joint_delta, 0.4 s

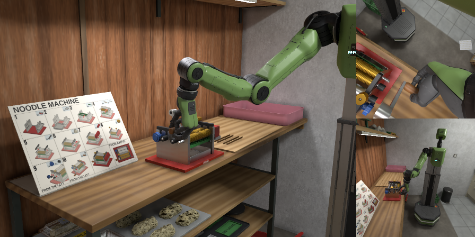R joints 45 17 66 -109 -109, 584 -392 176, 9 -75 -65, -9 64 -76, 16, tips 14 31 124, 24 62 125, 5 61 125, -10 43 56. Torso joints 769. Base. Camera 1337 456 469, -65 -72 -22, -74 67 0

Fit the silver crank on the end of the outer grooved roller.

R503501508489498485t502524491i498487495m500488495r500500500 T456 B500500500
